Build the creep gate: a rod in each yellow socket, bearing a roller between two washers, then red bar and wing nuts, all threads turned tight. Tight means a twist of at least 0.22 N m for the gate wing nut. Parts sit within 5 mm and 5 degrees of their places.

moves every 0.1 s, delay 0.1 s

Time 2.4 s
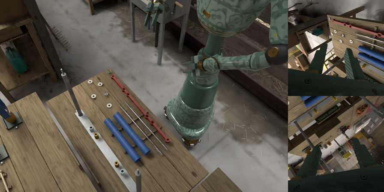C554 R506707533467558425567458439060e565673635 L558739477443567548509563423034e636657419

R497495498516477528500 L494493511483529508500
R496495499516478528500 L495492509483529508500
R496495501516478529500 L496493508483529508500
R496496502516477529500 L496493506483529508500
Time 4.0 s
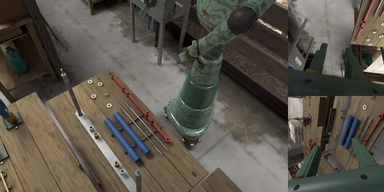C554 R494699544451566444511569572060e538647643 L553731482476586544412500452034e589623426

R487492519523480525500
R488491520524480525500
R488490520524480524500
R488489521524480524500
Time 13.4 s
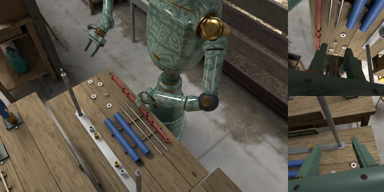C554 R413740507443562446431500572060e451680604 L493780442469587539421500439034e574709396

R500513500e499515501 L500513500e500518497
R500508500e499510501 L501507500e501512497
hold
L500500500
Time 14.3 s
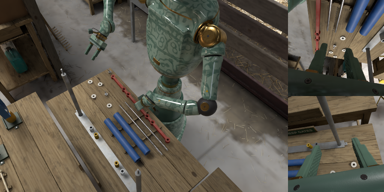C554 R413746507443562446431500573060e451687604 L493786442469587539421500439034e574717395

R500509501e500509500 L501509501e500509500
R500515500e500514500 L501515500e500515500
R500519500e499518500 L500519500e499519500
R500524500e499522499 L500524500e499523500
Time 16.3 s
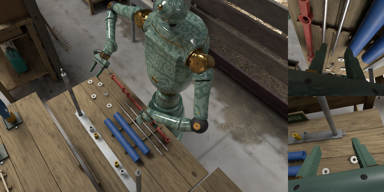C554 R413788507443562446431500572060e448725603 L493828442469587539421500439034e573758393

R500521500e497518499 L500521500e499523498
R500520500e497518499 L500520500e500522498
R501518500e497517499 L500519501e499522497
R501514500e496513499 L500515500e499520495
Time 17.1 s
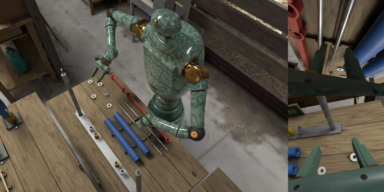C554 R413801507443562446431500572060e446736603 L493841442469587539421500439034e573774390

hold
hold
L497504498
L494506496
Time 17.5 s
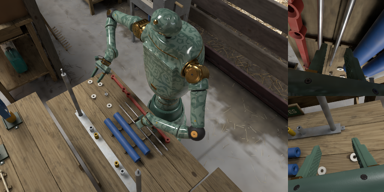C554 R413801507443562446431500572060e446736602 L493841442469587539421500439034e572774390

L492508495
L493507496
L496504498
hold
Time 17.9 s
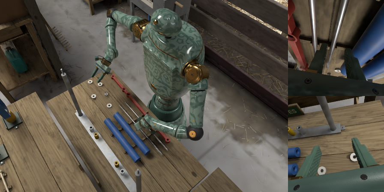C554 R413801507443562446431500572060e446736602 L490844440469587540421500439034e570774391

L500500500
hold
L500502500
L502509501
L503517501501499499500
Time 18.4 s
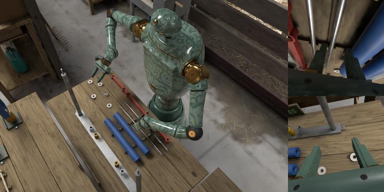C554 R413801507443562446431500572060e446736602 L490844440469587539421500439034e570775391

L503524502
L503527502500499500500
L503522501
L501513500
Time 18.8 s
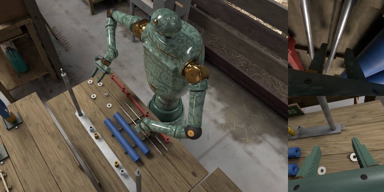C554 R413801507443562446431500572060e446736602 L491854441470587540421501438034e570778395

hold
L500501500
hold
hold
L500500500500500500466
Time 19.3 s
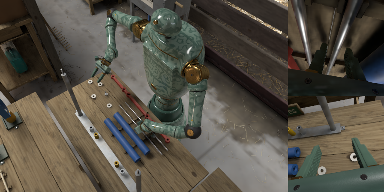C554 R413801507443562446431500572060e446736602 L491857441469587539421500438034e569779396

hold
hold
hold
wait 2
L500494499
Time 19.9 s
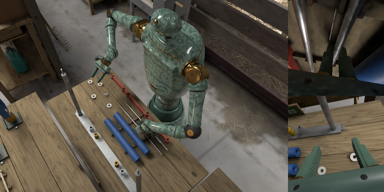C554 R413801507443562446431500572060e446736602 L491857441469587540422501438011e569779396

L500487499
L499471500
R500499501 L499456499
L498445495497503501500
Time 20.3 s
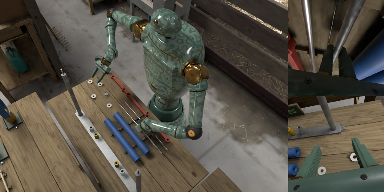C554 R413801507443562446431500572060e446736602 L491849441469587539422500438011e570777394

L495441490493506502500
L492441483487511503500
L489444476483515504500
L487446471479517505500
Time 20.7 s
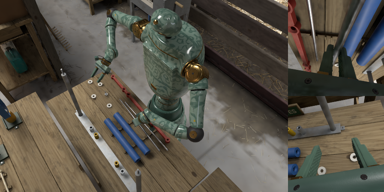C554 R413801507443562446431500572060e446736603 L489826435471591530415490448011e569768386

L486446469478518505500
L486446469477518505500
L485445469477518506500
L484446469477518506500
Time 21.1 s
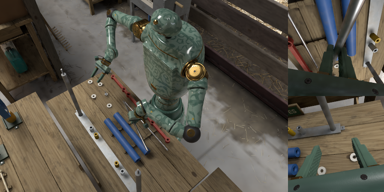C554 R413801507443562446431500572060e446736602 L484805423470595507407472478011e561755379

L484445468477518505500
L484446468477518505500
L484449468476518506500
L483459467476518506500
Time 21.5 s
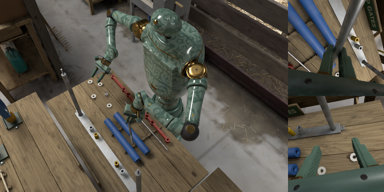C554 R413801507443562446431500572060e446736602 L477783409462591485408464514011e556741375

L482471467477518506500
L481482465478517505500
L481488464477518506500
L481492465477518506500
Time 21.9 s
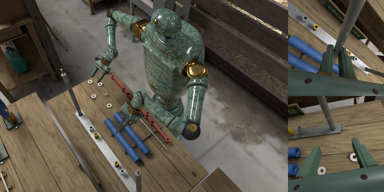C554 R413801507443562446431500572060e446736602 L469772395450580467418469549011e556737374

L481492465477518506500
L480492465477518505500
L480493466478518505500
L483497471481516505500
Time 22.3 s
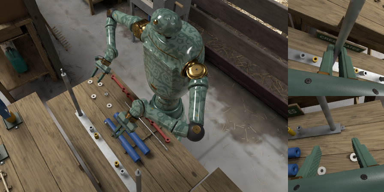C554 R413801507443562446431500572060e446736603 L461769380435563457437486576011e561740374

L487501477484513504500
L493504486490509503500
L497506494495505502500
L499504499
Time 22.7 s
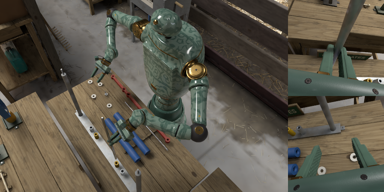C554 R413801507443562446431500572060e446736603 L456770372425551458451500587011e566741374

L500501500500500500500
hold
hold
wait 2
L501498501
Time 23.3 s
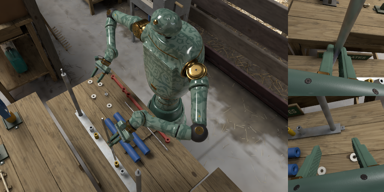C554 R413801507443562446431500572060e446736603 L455772371425551458451500587011e566742374

L501497501
hold
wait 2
L502504501500500501500
L503510501
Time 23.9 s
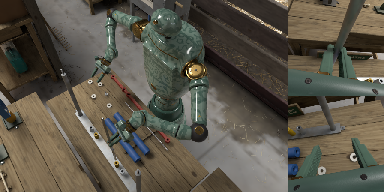C554 R413801507443562446431500572060e446736602 L456771371425551458451500587011e566742374

L504518501500500501500
L503521500499500501500
L502520500
L501516501
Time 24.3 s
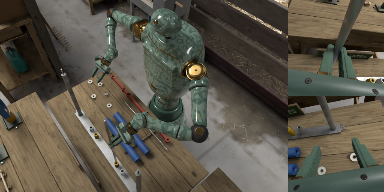C554 R413801507443562446431500572060e446736603 L456778371424549457451499587011e567745375

L501511501
L501509501
L501506501
L501504501
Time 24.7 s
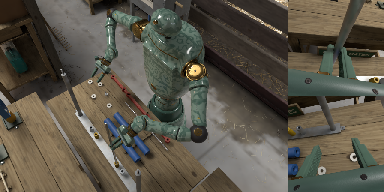C554 R413801507443562446431500572060e446736603 L457784371424549457451500587011e567748376

L501501501500500501500
hold
hold
hold
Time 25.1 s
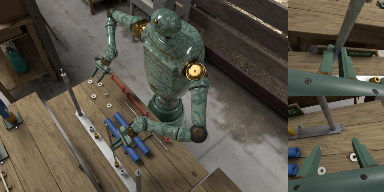C554 R413801507443562446431500572060e446736603 L457786372424549457451499587011e568749376

L500502500
L501507500
L501514501
L501519501
L501519501
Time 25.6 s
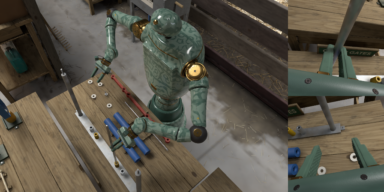C554 R413801507443562446431500572060e446736602 L457789371424549457451499587011e568750377

L501515501
L501509501
L501504501
hold
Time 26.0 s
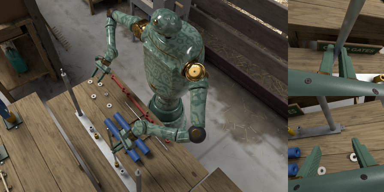C554 R413801507443562446431500572060e446736603 L457796372424549457451499587011e567754378

hold
R504502495500503497466 L500501500501500500540
R508505489500506493500
R515509480501511487500
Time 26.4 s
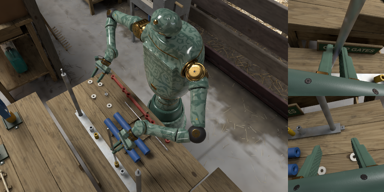C554 R413802507443562447432501573043e446738602 L457796372424549457451499587029e567754378

R521513473502516482500 L501500500
R527516466503519478500 L504500502
R529517464503519477500 L509500505
R530517464503519477500 L518500509
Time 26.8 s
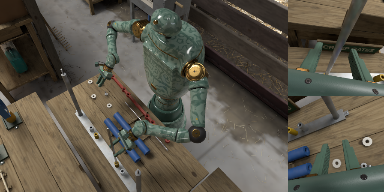C554 R421807497450576459451514586026e445759591 L457797372424549458451499587051e568754378

R529516465503520478500 L528500511500500499500
R530515464503520477500 L538502511500500498500
R530515464502520477500 L547505508501499497500
R532515465502520477500 L554507505502498497500
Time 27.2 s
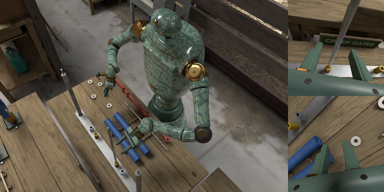C554 R433814481469591474484522596026e446778567 L468797376424550458451500587051e576753378

R535515467503520477500 L559508503503498496500
R540514471503520477500 L561509501503498495500
R545513474502520477500 L560510501503498495500
R549513477502520477500 L558510501503499495500
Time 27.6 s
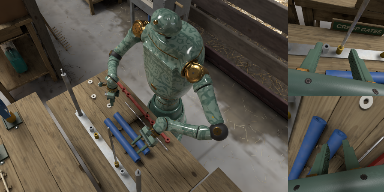C554 R448821467495598483519518597026e450785547 L491800378429555457448499586051e595746379

R552513478502520477500 L553509501502499495500
R551512479502520477500e526515483 L539506501502499497500
R552512478501520477500 L524504500501499498500
R552512478501520477500 L511502500
